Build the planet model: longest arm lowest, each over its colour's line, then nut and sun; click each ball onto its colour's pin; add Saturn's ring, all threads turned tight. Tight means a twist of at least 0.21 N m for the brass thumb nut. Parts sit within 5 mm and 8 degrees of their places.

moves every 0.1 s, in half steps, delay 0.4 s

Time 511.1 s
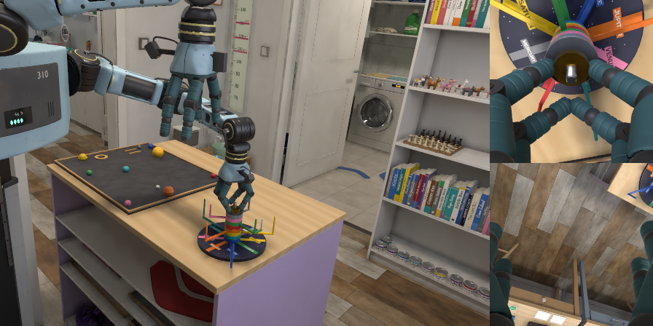C520 R478541417500600500532500595112t519434631i519566631m481566631r481434631e404503406 L501622502500600500411500453023t518520630i519480631m481495626r481505626e450561558

L499500501
hold
hold
hold
L499498501500508500500
L500498503500516500500
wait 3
Lt500485495i500524490m500509496r500491496
Lt500491498i500515495m500501500r500499500
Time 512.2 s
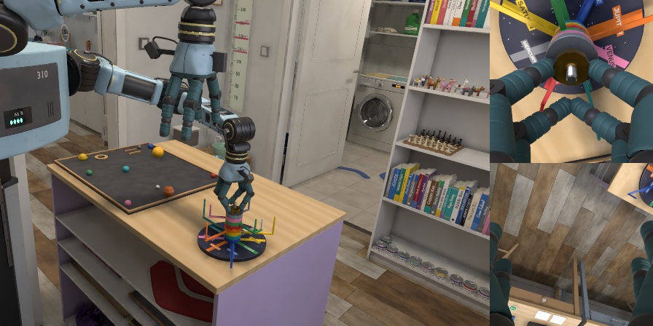C520 R478541417500600500532500595112t519434631i519566631m481566631r481434631e404504406 L502622502500600500409500459023t518520630i519480631m481495626r481505626e450561558

L499498499500502500500
L499500499500508500500
L500500500500514500500
L500500500500512500500
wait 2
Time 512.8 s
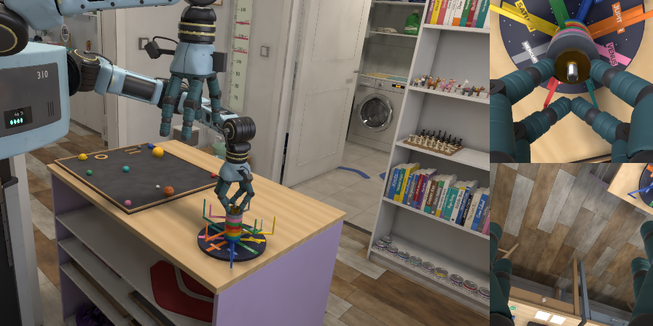C520 R478541417500600500532500595112t519434631i519566631m481566631r481434631e404503406 L502622502500600500408500461024t518520631i519480631m481493627r481507627e450561558

Lt500489496i500516494m500503498r500497498
Li500517494m500504498r500496498
L497500500500502500500t500488496i500518493m500505498r500495498
L499498499500508500500t500487496i500520492m500507497r500494497
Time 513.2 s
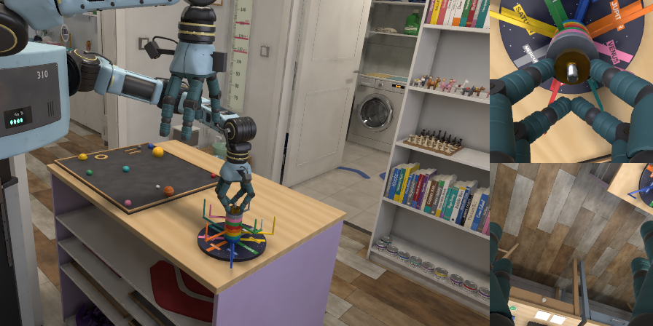C520 R478541417500600500532500595112t519434631i519566631m481566631r481434631e404504406 L502622502500600500406500466023t518520631i519481631m481493627r481506627e450560558

L500498500500514500500r500493497
L500498500500512500500i500521491m500507496
Lt500485495i500523491m500509496r500491496
Lt500483494i500525489m500512494r500488494
Lt500481493i500528487m500514492r500486492
Lt500479491i500531484m500517490r500483490
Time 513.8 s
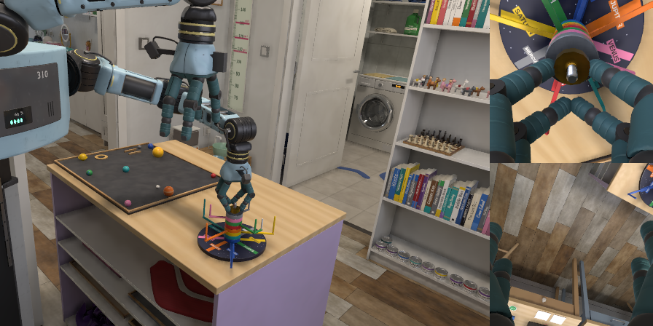C520 R478541417500600500532500595112t519434631i519566631m481566631r481434631e404504406 L502622502500600500404500471023t519520631i519481631m481494627r481506627e450560558

L497498500500502500500t500480492i501530485m500516491r500484491
L499498499500508500500i501530485
L500498500500514500500i501529485m500515491r500485491
L500498500500514500500
hold
Lt499481493i501529486m500514492
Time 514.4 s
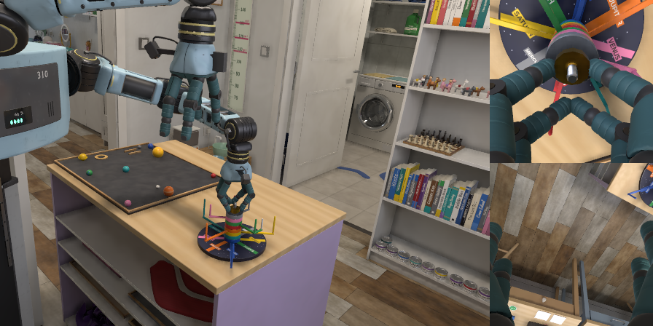C520 R478541417500600500532500595112t519434631i519566631m481566631r481434631e404503406 L502622502500600500404500473022t519519630i519481630m481495626r481505627e450560558

hold
hold
Lt500490497i501515494m500508496r500492496
Lt501500500i500499500m500501500r500501500
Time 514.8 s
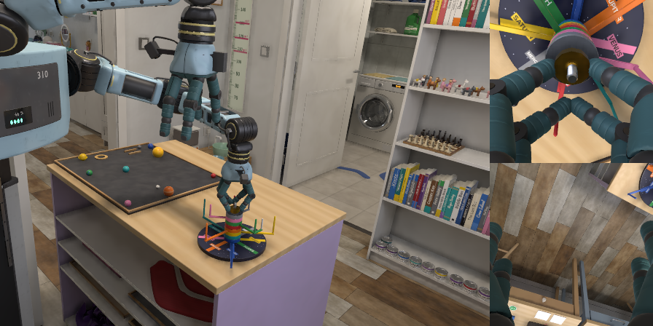C520 R478541417500600500532500595112t519434631i519566631m481566631r481434631e404503406 L503622502499600500402499480022t519519630i519481630m481495626r481505627e450560558

Lt500502500i500498500m500498500r500502500
Lt500504500i500496500m500496500r500504500
Lt499507500i500494500m500487502r500512502
Lt499507500i500494500m500485503r500514503
Lt499502500i500497500m500486503r500513503
Lm500491502r500509502
L496500499500492497500m500494501r500506501
L494500497500476497500
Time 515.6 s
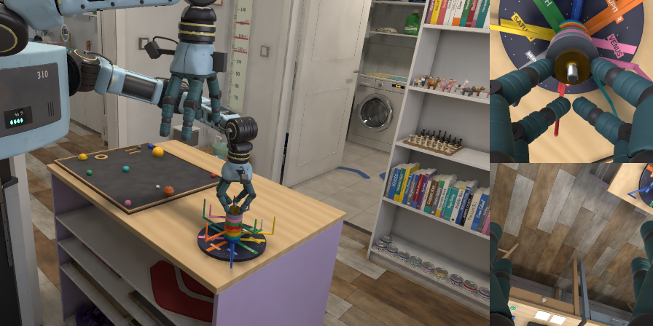C520 R478541417500600500532500595112t519434631i519566631m481566631r481434631e404503406 L503622502499600500402499480033t519526631i519476631m481487628r481513628e450560558

L491500497500464500500m500498501
L490498496500458500500
L490500496500456500500
L491500494500456500500
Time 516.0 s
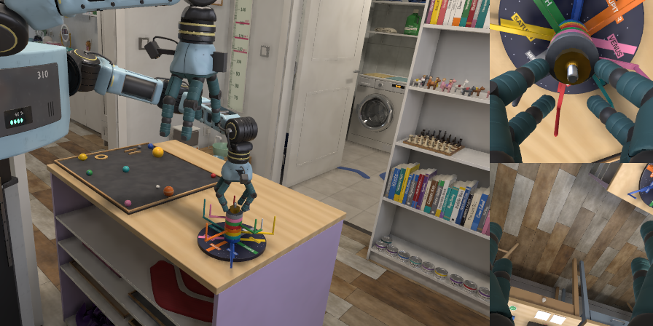C520 R478541417500600500532500595112t519434631i519566631m481566631r481434631e404503406 L503622502500600500403500475036t518526631i519474631m481475630r481525630e450560558

L491498494500456500500
L491498494500456500500
L491498497500464500500
hold
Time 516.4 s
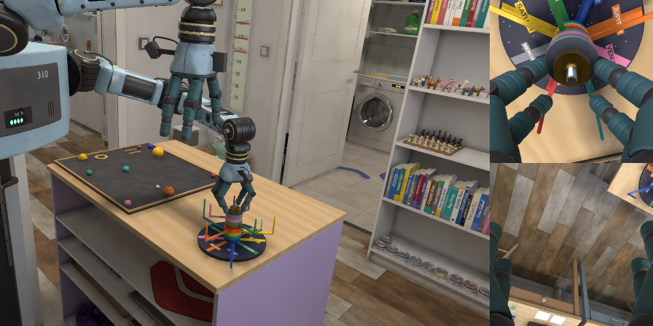C520 R478541417500600500532500595112t519434631i519566631m481566631r481434631e404503406 L501622502500600500414500450036t518526631i519474631m481474631r481525630e450561558

L496500499500492500500
hold
Lt500489501i500511501m500512500r500489501
L497498500
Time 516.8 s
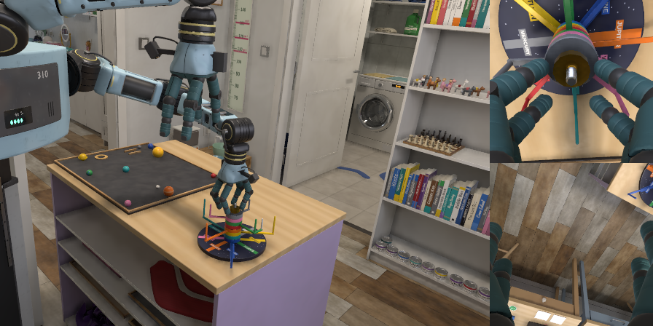C520 R478541417500600500532500595112t519434631i519566631m481566631r481434631e404503406 L501622501500600500426500432036t518526631i519474631m481474631r481525630e450562558

Lt500489500i500511500m500511500r500489500
Lt500487494i500520492m500517492r500483493
Lt500474486i500539477m500532479r500468479
Lt500465478i500550463m500539467r500462468
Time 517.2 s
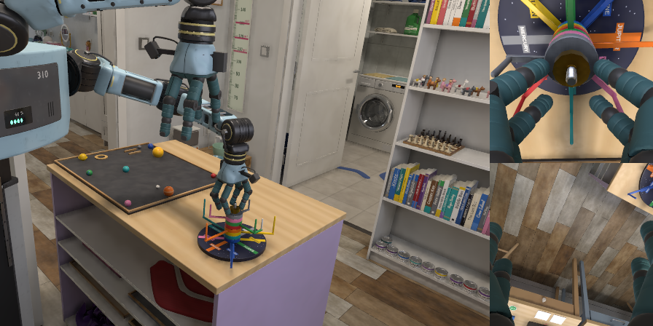C520 R478541417500600500532500595112t519434631i519566631m481566631r481434631e404503406 L500622501500600500428500431028t518522632i519477631m481479631r481521631e450562558

Lt500464478i500549462m500531473r500469473
hold
L497500500500500500500
Li500550462
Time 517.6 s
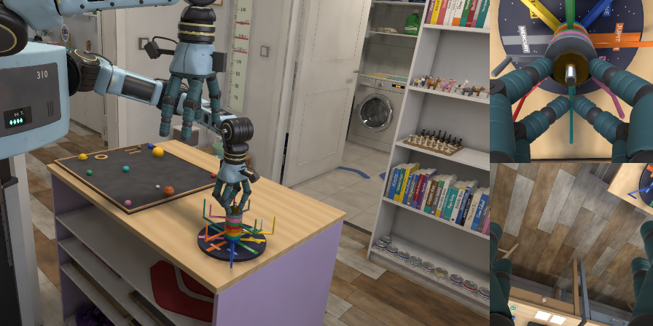C520 R478541417500600500532500595112t519434631i519566631m481566631r481434631e404504406 L500622501500600500428500431028t518522632i519478632m481495626r481505626e450562558

L499498501500510500500
L500498503499526501500
L504498504499538501500
L504498504499546501500
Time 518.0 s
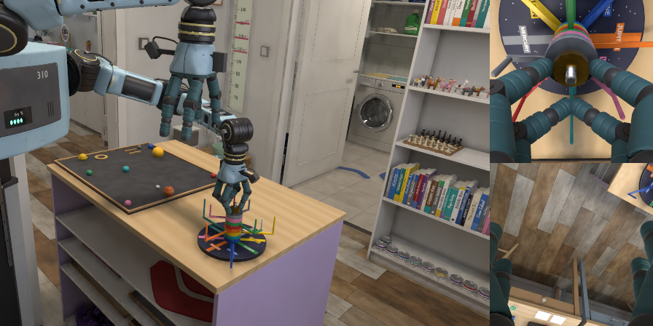C520 R478541417500600500532500595112t519434631i519566631m481566631r481434631e404503406 L500622501501600500428501431028t518522631i519478632m481496626r481505626e450562558

L503498503500540500500
hold
L500500500500510500500
hold
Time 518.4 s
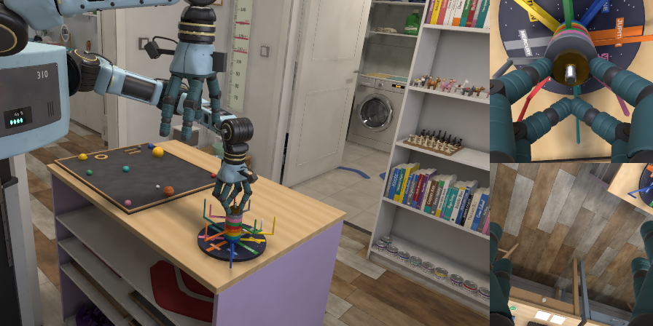C520 R478541417500600500532500595112t519434631i519566631m481566631r481434631e404503406 L501622501500600500418500443028t520522631i519478632m481496626r481505626e450561558

hold
Lt498465480i500549463m500530475r500470475
Lt499473486i500541475m500521485r500479485
Lt499490496i500518492m500499500r500501500
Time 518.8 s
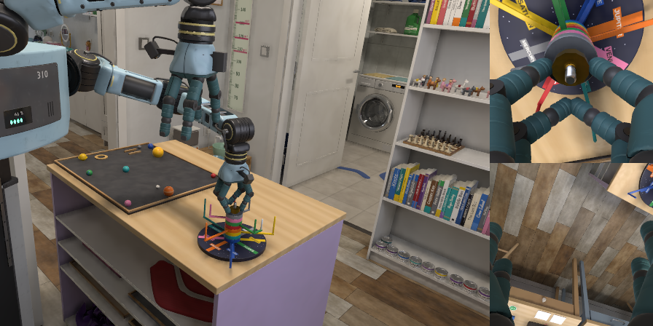C520 R478541417500600500532500595112t519434631i519566631m481566631r481434631e404504406 L501622502500600500411500454027t520521631i519478632m481496626r481505626e450561558

Lt499503500i500499499m500481505r500518505
Lt499504500i500496499m500480505r500520505
L497498500t499504501
Lt499503501i500495501m500491502
hold
L497494500i500499500
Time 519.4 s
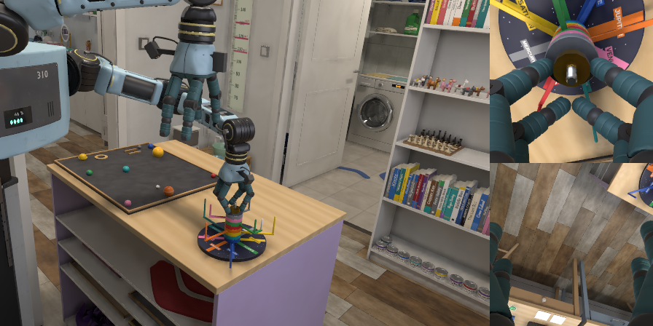C520 R478541417500600500532500595112t519434631i519566631m481566631r481434631e404504406 L502622502500600500411500455029t519523630i519478631m481484629r481516629e450561558

L497474500t500499500i500501500
L499452499
L499436499
L497434500
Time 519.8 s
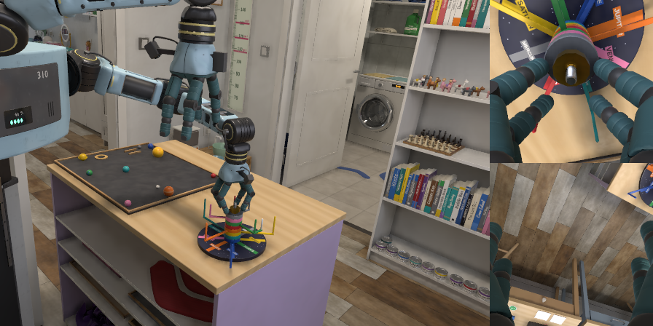C520 R478541417500600500532500595112t519434631i519566631m481566631r481434631e404503406 L501622502500600500411500455037t518526631i519473631m481475631r481525631e450561558

L496454499
L497476500
hold
hold
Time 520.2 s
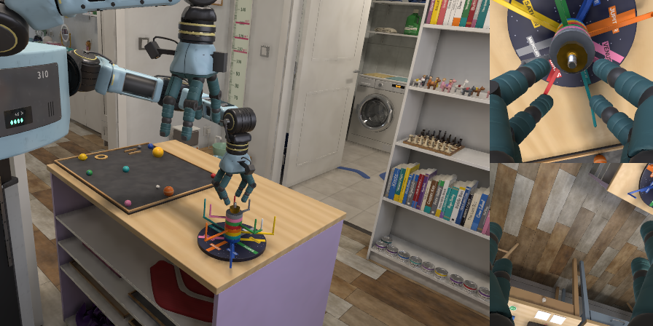C520 R478541417500600500532500595112t519434631i519566631m481566631r481434631e404503406 L502612502500600500411500455035t519525631i519474631m481475631r481525631e450557559

hold
B499501500
B491504500
B478510500
B468515500
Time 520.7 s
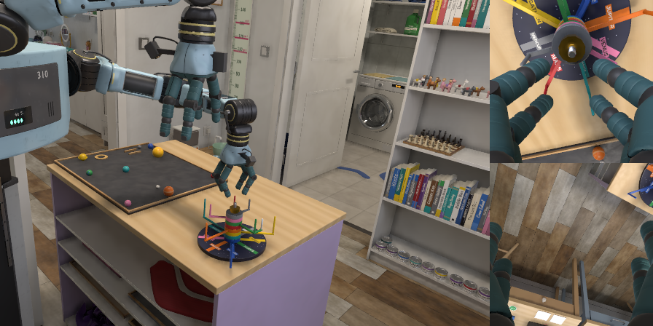C520 R478541417500600500532500595112t519434631i519566631m481566631r481434631e404503406 L502610502500600500411500455035t519525631i519474631m481475631r481525631e451556559

B467516500
B476512500
hold
hold
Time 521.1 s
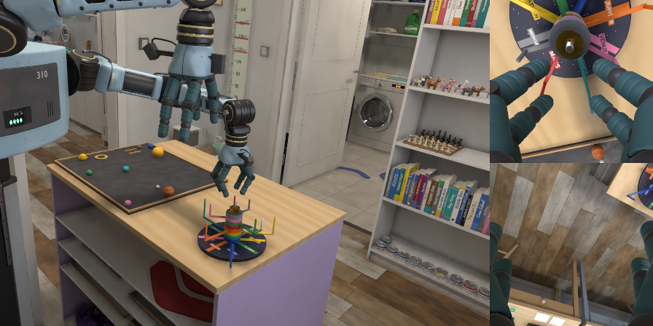C520 R473542422499600500532500595112t519434631i519566631m481566631r481434631e397503412 L496610507500600501411500455035t519525631i519474631m481475631r481525631e444556566

hold
hold
hold
hold
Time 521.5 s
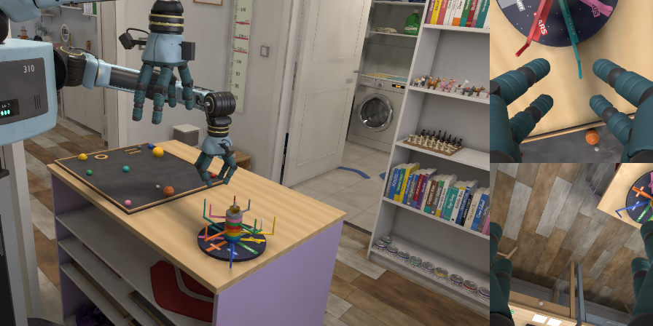C520 R465540430500600499532501595112t519434631i519566631m481566631r481434631e393504417 L489609514501600499411500455035t519525631i519475631m481475631r481525631e439557570

hold
hold
hold
L499500496
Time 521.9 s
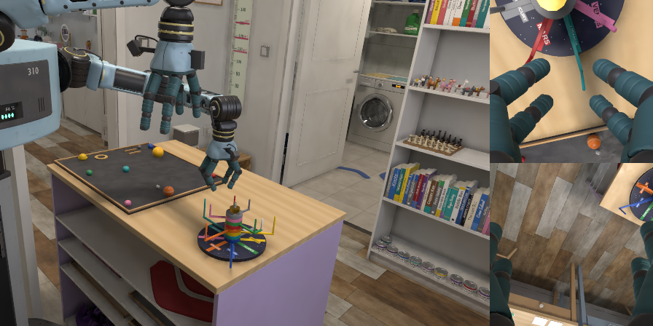C520 R467541428500600500532500595112t519434631i519566631m481566631r481434631e393503417 L491610512500600500411500455035t519525631i519475631m481475631r481525631e439556571

hold
hold
L474504547500492500500t500508500i500492500m500492500r500508500
L453512594500484500500
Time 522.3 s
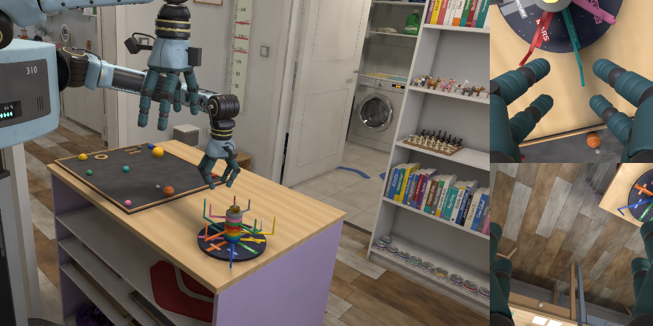C520 R467541428500600500532500595112t519434631i519566631m481566631r481434631e393504417 L491610512500600500411500455035t519525631i519475631m481475631r481525631e440556570

L438516629500478500500
L432514638500478500500i500497500
L431514637500478500500
L432512635501476501500
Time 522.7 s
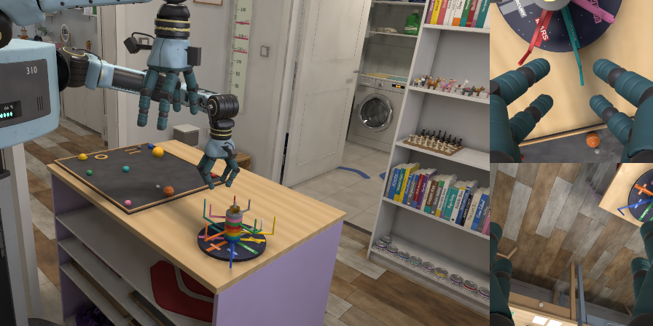C520 R467541428500600500532500595112t519434631i519566631m481566631r481434631e393503417 L488610517500600500412500453041t519529631i519472631m481472631r481528631e436556578

L432512635500476503500
L432512635500476503500
L432510635500478503500
L432510635501478501500
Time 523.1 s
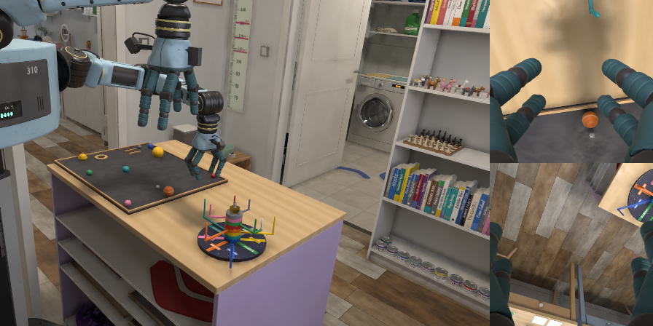C520 R467541429500600500532500595112t519434631i519566631m481566631r481434631e393504417 L477613542501600500419501441050t519533631i519467631m481467631r481533631e420552598

L432510635501476501500
L432510635501476501500
L434510634501476501500e411452514
L434510634500478500500
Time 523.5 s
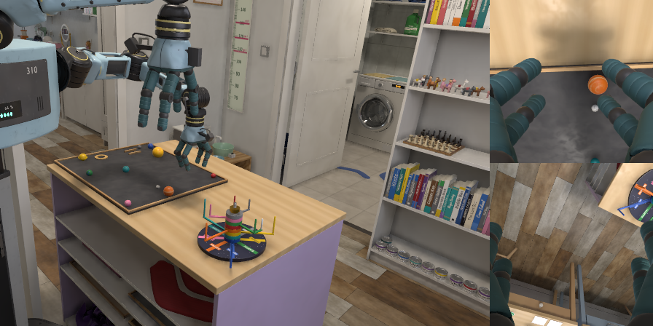C520 R467541428500600500532500595112t519434631i519566631m481566631r481434631e393504417 L465616566501600499429500430050t519533631i519467631m481467631r481533631e401541610

L434510634500478500500
L434512634501478501500
L434512634501478501500
L434514634501476501500e460490498
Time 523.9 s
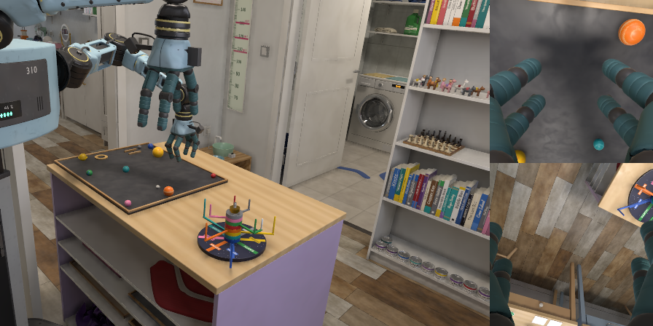C520 R467541428500600500532500595112t519434631i519566631m481566631r481434631e393504417 L453618591500600500440500420050t519533631i519467631m481467631r481533631e384532613

L432516632501476499500e467500499
L434518631501478499500e477506500
L434522631503478500500e489516503
L436528631501478501500e503528506
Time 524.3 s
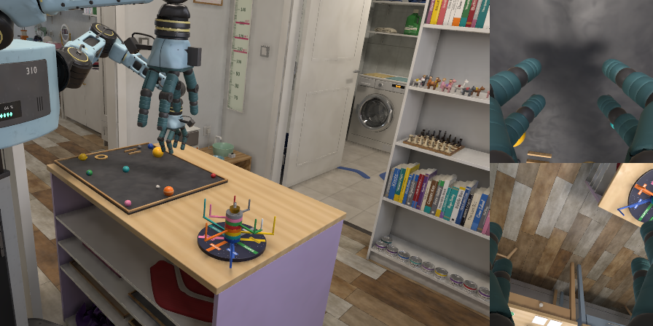C520 R467541428500600500532500595112t519434631i519566631m481566631r481434631e393504417 L442621616500600499452499413050t519533631i519467631m481467631r481533631e374527613

L439544622501478501500e517540508
L446556610503482500500
L464542571503488500500
L483520534
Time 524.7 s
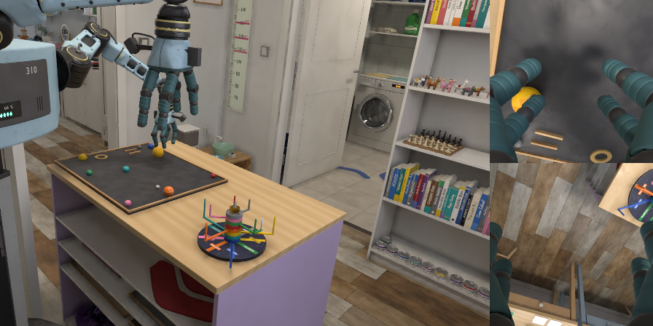C520 R467541428500600500532500595112t519434631i519566631m481566631r481434631e393504417 L430625640501600499465499406050t519533631i519467631m481467631r481533631e371529613

hold
hold
hold
hold
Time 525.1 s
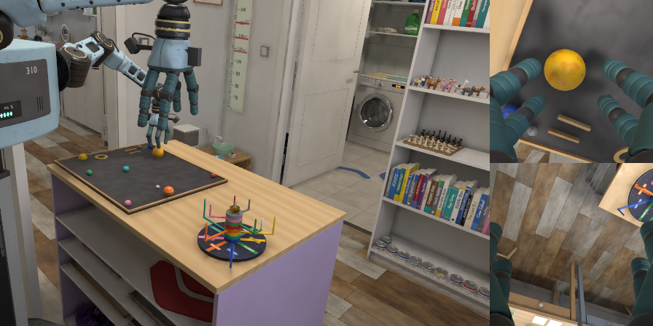C520 R467541429500600500532500595112t519434631i519566631m481566631r481434631e393504417 L422633659500600499475499403050t519533631i519467631m481467631r481533631e375536614

hold
hold
hold
L499498496
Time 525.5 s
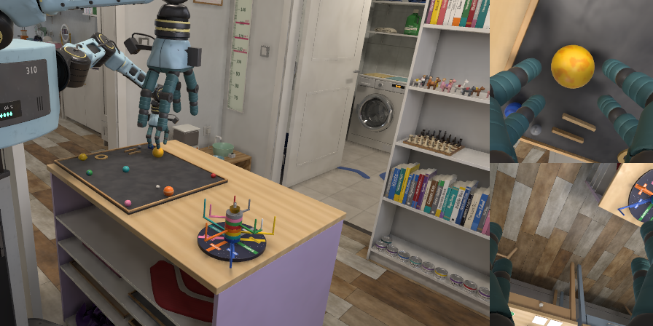C520 R467541428500600500532500595112t519434631i519566631m481566631r481434631e393504417 L422633658500600500475500403050t519533631i519467631m481467631r481533631e375536614

hold
L499500496
hold
hold
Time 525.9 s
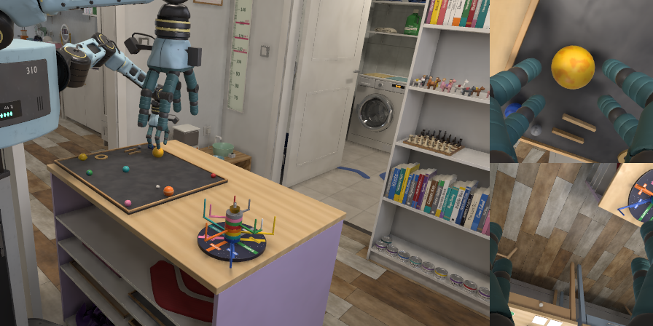C520 R467541428500600500532500595112t519434631i519566631m481566631r481434631e393504417 L422633658500600500475500403050t519533631i519467631m481467631r481533631e375536614

hold
L499522499
L499544499
L499548499
L500534500
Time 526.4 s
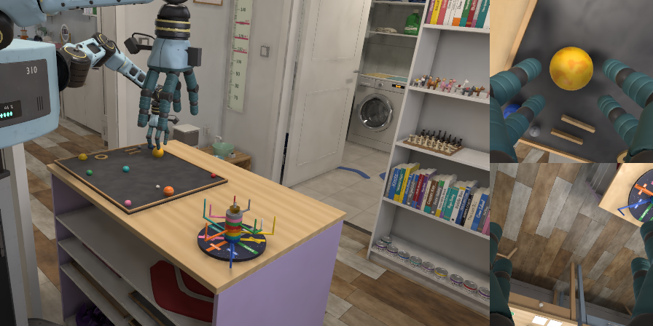C520 R467541428500600500532500595112t519434631i519566631m481566631r481434631e393504417 L422634658500600500475500403050t519533631i519467631m481467631r481533631e375536614

L499516499
hold
hold
Lt500494500i500506500m500506500r500494500
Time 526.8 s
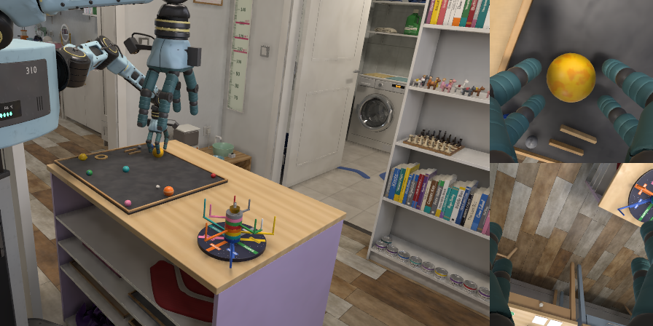C520 R467541428500600500532500595112t519434631i519566631m481566631r481434631e393504417 L422641658500600500475500403050t519533631i519467631m481467631r481533631e379539614

Lt500496499i500506499m500506499r500494499
Lt500482495i500527492m500527492r500473492
Lt500495500i500505500m500505500r500495500
Lt500497501i500503501m500503501r500498501
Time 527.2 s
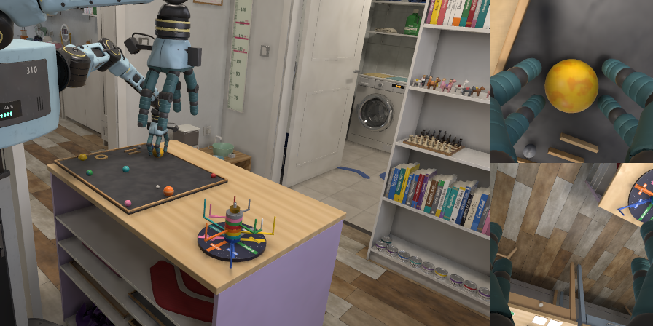C520 R467541428500600500532500595112t519434631i519566631m481566631r481434631e393504417 L422642658500600500475500403050t519533631i519467631m481467631r481533631e380540614

Lt500489497i500519494m500517495r500481494
Lt500473488i500540477m500539478r500459478
Lt500464479i500550460m500549461r500450461
L499494499t500469483i500546466m500545467r500454466
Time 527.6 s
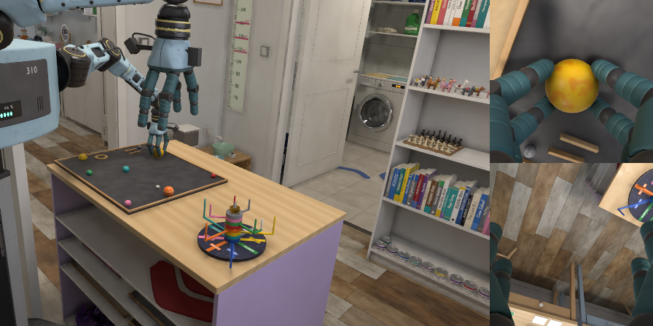C520 R467541428500600500532500595112t519434631i519566631m481566631r481434631e393504417 L422642658500600500475500403030t519524630i519478630m481478630r481523630e380540614

L499460499t499472486i500543470m500541471r500457470
L497426500t499475488i500541473m500539474r500459473
L496432499t499476488i500540474m500538475r500460474
L496460499t499477489i500539475m500537476r500461475
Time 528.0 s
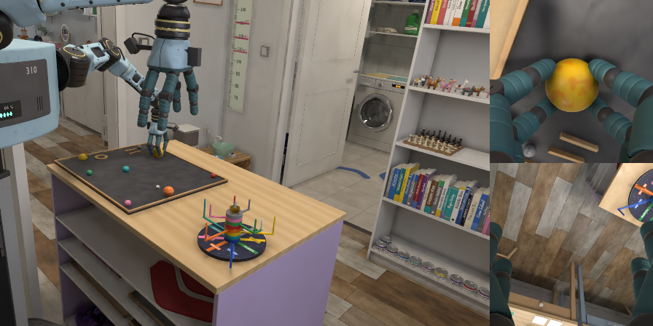C520 R467541428500600500532500595112t519434631i519566631m481566631r481434631e393504417 L422642658500600500475500403023t520520629i519480630m481482629r481520630e379540614

Lt499477490i500539476m500537477
hold
hold
hold
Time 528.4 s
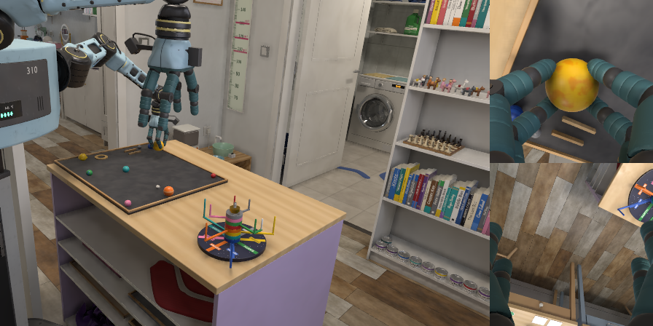C520 R467541428500600500532500595112t519434631i519566631m481566631r481434631e393504417 L422632658500600500475500403023t520520629i519480630m481482629r481520630e375535614

hold
L521490450t499478490m500536478r500461476
L544484403e490474496
L559480371e491470494
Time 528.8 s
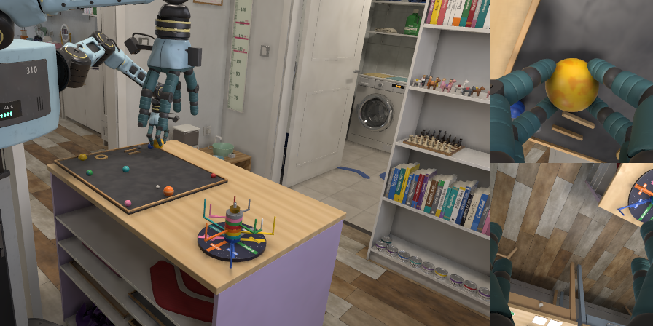C520 R467541428500600500532500595112t519434631i519566631m481566631r481434631e393504417 L422632658500600500475500403024t520520629i519480630m481482630r481520630e375535614

L562478365
L561478364
L561476364
L562476365
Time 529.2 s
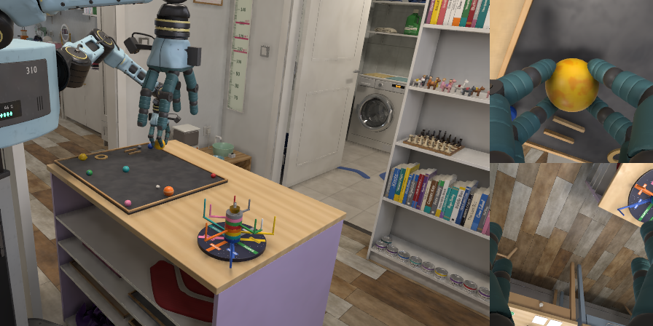C520 R467541428500600500532500595112t519434631i519566631m481566631r481434631e393504417 L427630648500600500475500403024t520520629i519480630m481482630r481520630e373531613

L562478365
L562478365e541524504
L562476365
L562476365
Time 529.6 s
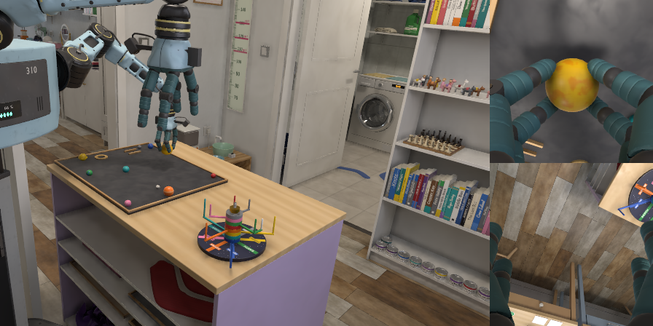C520 R467541428500600500532500595112t519434631i519566631m481566631r481434631e393504417 L439626623500600501475501403024t520520629i519480630m481482630r481520630e376527613

L562476365
L561478364
L562478365t498478491i501539476m501536478r501461475
L561478366
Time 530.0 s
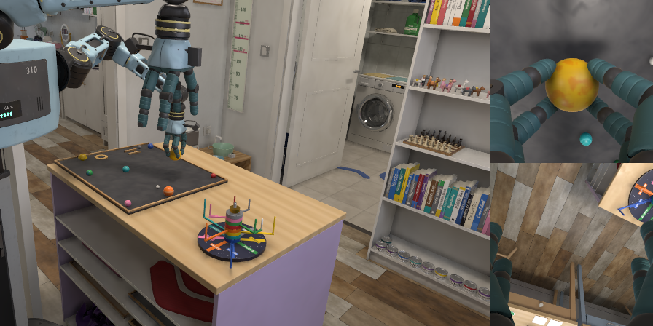C520 R467541428500600500532500595112t519434631i519566631m481566631r481434631e393504417 L452622596500600500475500403024t520520629i519480630m481482630r481520630e385532613

L561478366
L561478366i501538476m501536478r501461476
L561478364
L561478364i501538476m501536478r501462476
